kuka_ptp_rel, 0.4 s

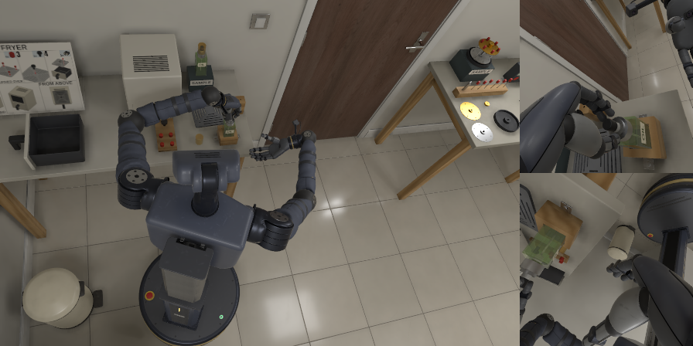R joints 47 22 -31 53 106 -105 91, 540 -100 990, -35 90 28, -20 22 -95, 96, tips 15 -12 123, 21 106 124, 4 106 125, -13 107 122, -28 104 102. L joints 69 29 -67 91 60 -65 17, 614 48 1022, 4 -1 -100, -77 64 -3, 26, tips 15 -26 125, 24 -67 126, 6 -67 125, -10 -40 66, -21 -39 60. Torso joints 750. Base. Camera -372 -77 2351, 49 -4 -87, 24 -95 18

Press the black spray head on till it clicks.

L: GRIP(11.1)
L: SET_thumb({thumb_x -0.1, thumb_y -7.2, thumb_z 0.0})
L: SET_index({index_x 0.1, index_y 8.3, index_z 0.1})
L: SET_middle({middle_x 0.0, middle_y 7.1, middle_z 0.2})
